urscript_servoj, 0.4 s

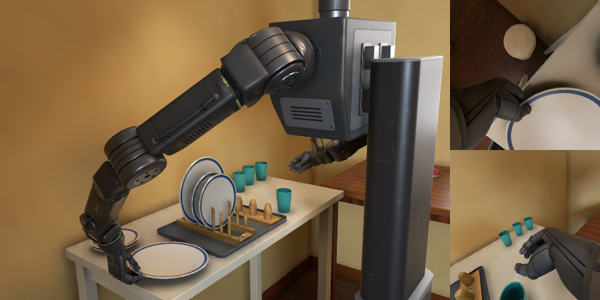R joints -35 61 -4 99 128 18 3, 421 -448 962, 67 46 -57, 57 -82 0, 18, tips 12 24 104, 18 55 105, 4 55 105, -11 55 102, -23 57 92. L joints 48 40 -90 54 105 -50 84, 481 244 832, -9 -84 -53, -5 -53 85, 0, tips 13 -41 102, 18 -52 105, 4 -53 105, -11 -53 102, -23 -50 92. Torso joints 909. Base. Camera -363 855 1386, 63 -74 -23, -76 -64 -3
servoj([-0.6169, 1.0684, -0.0695, 1.7287, 2.2381, 0.3216, 0.0574]) # right
rq_move(199) # right
set_thumb([0.012, 0.024, 0.104]) # right
set_index([0.018, 0.055, 0.105]) # right
set_middle([0.004, 0.055, 0.105]) # right
set_ring([-0.011, 0.055, 0.102]) # right
set_little([-0.023, 0.057, 0.092]) # right
servoj([0.8463, 0.6929, -1.5633, 0.9352, 1.8387, -0.8646, 1.4724]) # left
rq_move(255) # left
set_thumb([0.013, -0.041, 0.102]) # left
set_index([0.018, -0.052, 0.105]) # left
set_middle([0.004, -0.053, 0.105]) # left
set_ring([-0.011, -0.053, 0.102]) # left
set_little([-0.023, -0.050, 0.092]) # left
set_torso([0.909])
set_base([0.000, 0.000, 0.0000])

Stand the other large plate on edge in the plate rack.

servoj([-0.6166, 1.0676, -0.0693, 1.7279, 2.2372, 0.3206, 0.0577]) # right
rq_move(198) # right
set_middle([0.003, 0.054, 0.105]) # right
servoj([0.8569, 0.7118, -1.5758, 0.9794, 1.8166, -0.8531, 1.5178]) # left
set_thumb([0.018, -0.070, 0.081]) # left
set_index([0.016, -0.030, 0.094]) # left
set_middle([0.004, -0.041, 0.099]) # left
set_ring([-0.010, -0.047, 0.100]) # left
set_little([-0.022, -0.046, 0.091]) # left
